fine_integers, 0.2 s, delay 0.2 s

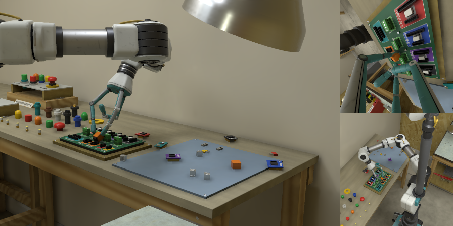R 426 -156 43, -56 -6 -83, 51 -81 -29, 46, tips 0 -22 199, -38 -22 123, -20 11 199. Base. Camera -448 -1244 418, 72 66 -22, 67 -74 2
42624,-15629,4311,-27379,-9092,8689,4620,0,-2198,19947,-3816,-2218,12277,-1954,1093,19919,0,0,0

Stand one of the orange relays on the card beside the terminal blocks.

42656,-15646,2999,-27391,-9100,8683,4624,0,-2238,19879,-3770,-2215,12314,-1940,1096,19925,-7,2,-1
